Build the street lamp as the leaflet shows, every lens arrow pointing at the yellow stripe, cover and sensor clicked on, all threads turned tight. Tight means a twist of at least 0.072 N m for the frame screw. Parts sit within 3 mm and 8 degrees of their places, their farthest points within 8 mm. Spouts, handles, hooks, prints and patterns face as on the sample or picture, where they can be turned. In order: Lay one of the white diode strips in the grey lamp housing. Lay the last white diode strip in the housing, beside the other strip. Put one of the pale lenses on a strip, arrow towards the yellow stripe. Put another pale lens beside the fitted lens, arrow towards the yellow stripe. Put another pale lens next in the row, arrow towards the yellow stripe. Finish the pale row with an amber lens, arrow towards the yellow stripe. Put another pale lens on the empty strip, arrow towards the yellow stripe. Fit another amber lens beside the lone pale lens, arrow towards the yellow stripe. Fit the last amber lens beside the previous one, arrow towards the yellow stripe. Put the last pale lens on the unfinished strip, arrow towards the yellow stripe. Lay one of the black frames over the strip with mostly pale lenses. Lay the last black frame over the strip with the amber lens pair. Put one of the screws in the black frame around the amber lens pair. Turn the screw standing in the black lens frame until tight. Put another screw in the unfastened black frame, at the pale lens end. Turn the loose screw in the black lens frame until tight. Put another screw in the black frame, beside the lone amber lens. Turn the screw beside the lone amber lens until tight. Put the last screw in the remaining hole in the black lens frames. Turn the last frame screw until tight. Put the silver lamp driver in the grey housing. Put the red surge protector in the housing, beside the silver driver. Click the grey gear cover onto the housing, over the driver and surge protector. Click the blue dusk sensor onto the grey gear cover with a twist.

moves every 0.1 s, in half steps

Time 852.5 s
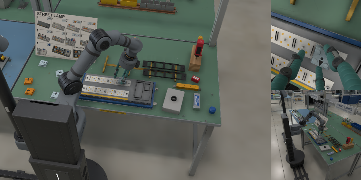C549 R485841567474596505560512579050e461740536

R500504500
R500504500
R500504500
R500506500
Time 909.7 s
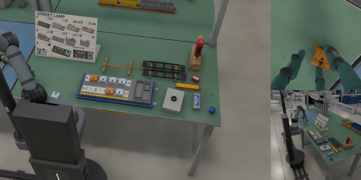C549 R339846574527596503460514410050e349742531

R531428492506526505500
R555444487511544507500
R569468485514556510500
R574488483514564510500e548472466
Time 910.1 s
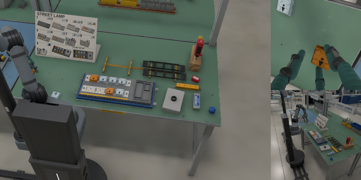C549 R349834572521598503434517426050e359733524

R578500482512568511500e544480467
R578500480512568511500
R580500481510566512500
R581500483508566512500
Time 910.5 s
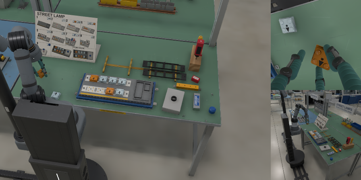C549 R367833568513599503406513470050e370728517

R579500484505568511500
R578500482505568511500
R578500482505568511500
R576500483504568511500
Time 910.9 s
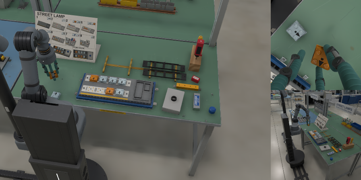C549 R384833564505600504402504522050e379725513

R576500483502568512500
R578500482500568513500
R578500482498568513500
R578500482497568511500
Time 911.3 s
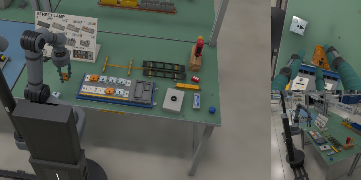C549 R401833560496600504426494567050e388724513

R579500484495568512500
R577500485493566513500
R577500485491566513500
R579500484491568511500
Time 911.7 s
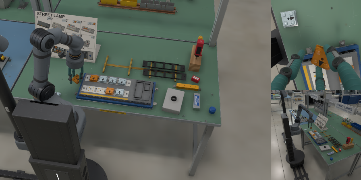C549 R419833557487599504470493595050e398725517

R579500484491568511500
R579500484489566512500
R579498484487566512500
R579500484485566513500
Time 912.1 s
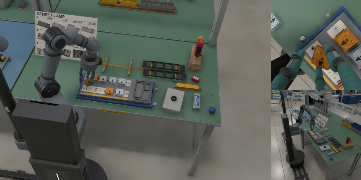C549 R436833553480598504521501598050e413726521

R574508483485562513500
R567516486486556510500
R545528490489538505500
R524536495494520502500e530524510
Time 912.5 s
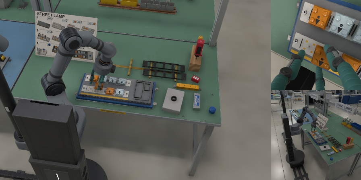C549 R450837550472596504558513581050e428730525

R508526500
hold
hold
hold
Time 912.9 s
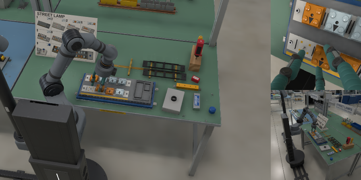C549 R451840550473596504560513579050e430732526

hold
R501502497
R503506497
R503506497502500499500
R502504499
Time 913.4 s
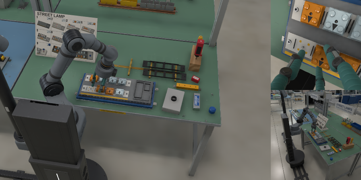C549 R452841549473596505560513579050e430733525

R500504500
R500506500
R500506500
R500508500
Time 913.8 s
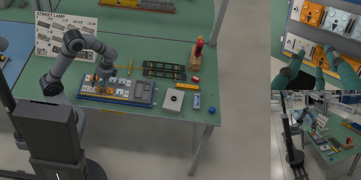C549 R452842549473596505560513579050e431733526

R500508500
R500508500
R500506500
hold
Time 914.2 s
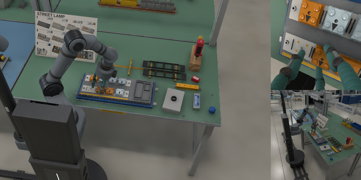C549 R452844549473596505560513579050e432734526

hold
R500500500500500500513
hold
hold
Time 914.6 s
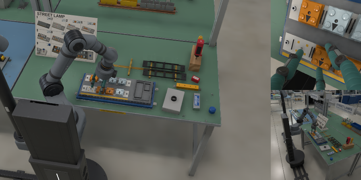C549 R452844549473596505560513579063e432734526

hold
R500496500
R498478501
R494460500499498498500
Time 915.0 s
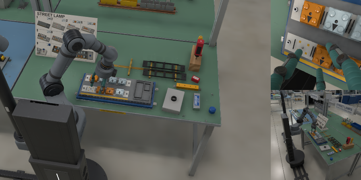C549 R451841549473596505560513579063e431733525

R465458496500486487500
R436466495501474477500
R412482492499464469500
R403496492496460466500
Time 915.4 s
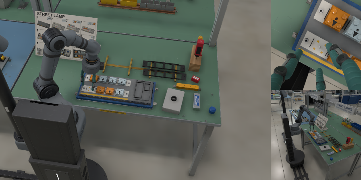C549 R437835548491600501544503590063e410726519

R403500492493458464500
R403500492489456466500
R403498492487456466500
R404498494485458465500
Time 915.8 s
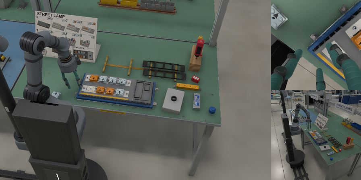C549 R418835547515599496516502599063e387724509

R401498493483460465500
R404500494480462469500
R408506495478464471500
R415516497479466473500
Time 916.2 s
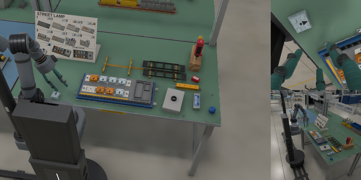C549 R394836546544589490486518597063e372727511

R437532499484476482500
R462548499489486491500
R485552498493494498500
R496546499498498501500
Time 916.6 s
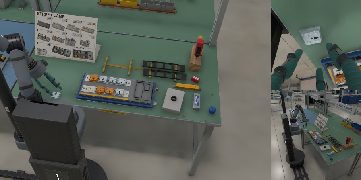C549 R386845545552584488478527594063e361735520

R500526500
R500508500
hold
hold
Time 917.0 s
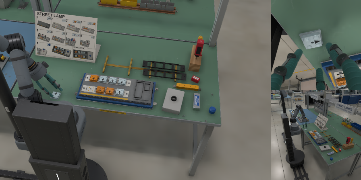C549 R386848545552585488478526594063e360736522

R497512499
R496524499503498501500
R496528499
R497524499501500502483
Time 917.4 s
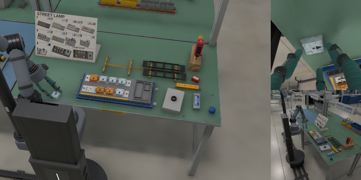C549 R386852545551585489477525594064e359738524

R500514500
hold
R500500500
hold
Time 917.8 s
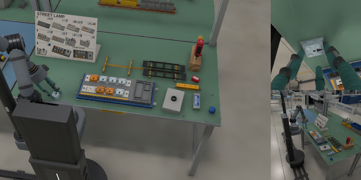C549 R386853545551585489477525594051e359739525

hold
R500496500500500500493
R500478500500500500504
R500456500
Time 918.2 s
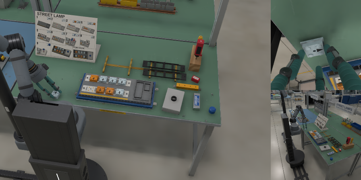C549 R386850545551586489477525594050e359738523

R502434499502502499500
R506422498504508501500
R517428501514526506500
R530444503524544511500
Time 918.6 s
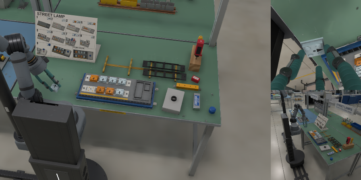C549 R388835545546588490489516598050e365729513

R537466503528556515500
R539482505530560516500
R539494505528562516500
R539498505524562518500
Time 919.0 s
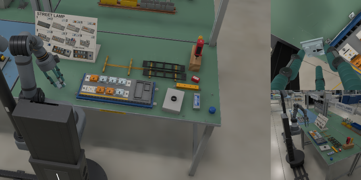C549 R397831546530595493533497594050e375725505

R539500505522564516500
R537502505520564517500
R537502503516564518500
R539500503513564521500
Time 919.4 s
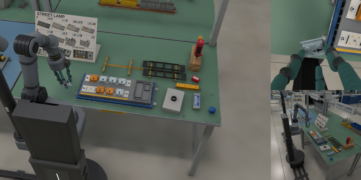C549 R405831547513599496574493566050e381723504

R539500505511566522500
R538500507508566520500
R538500507504566520500
R537500505502566520500
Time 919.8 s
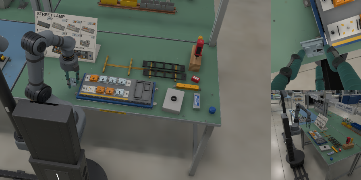C549 R414831548495600499597505522050e389723508

R537500505499566523500
R539498505497566524500
R540498507493564523500
R540498507491564524500e563518527
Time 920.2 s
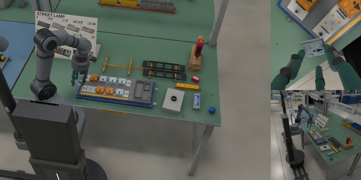C549 R423831550477597502593523472050e401724515

R539500505487564525500e567524525
R539500503484562524500e571522526
R539502505480562525500
R540504507479560525500
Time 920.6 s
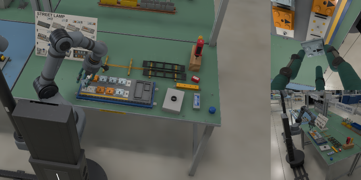C549 R431831550460592505564531430050e417729521

R540510507477558526500
R535520506478554524500
R524532503484538517500
R513536502490520509500
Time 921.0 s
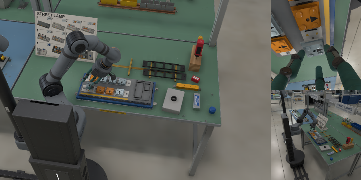C549 R438836551448585508533528410050e434736526

R504524501
hold
hold
hold
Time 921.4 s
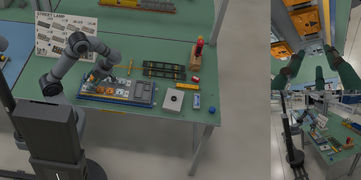C549 R438839551448585508530527408050e436737527

R500502500
R500504500500502500500
R500506500499502498500
R500506500
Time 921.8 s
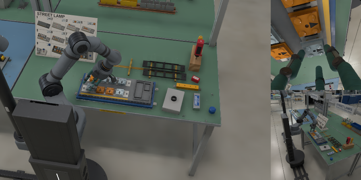C549 R438840551448585508529526408050e436737527

R500506500
R500504500
R499504498
R499506498
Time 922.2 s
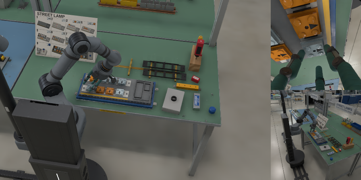C549 R438841551449585508529526408050e436738527

R500508500
R503510501
R502508499
R500504500
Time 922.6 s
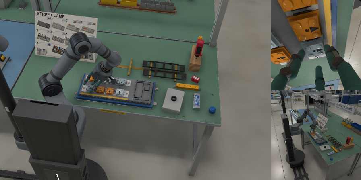C549 R438843551449585508529526408050e437739527

hold
hold
hold
R500500500500500500513
hold
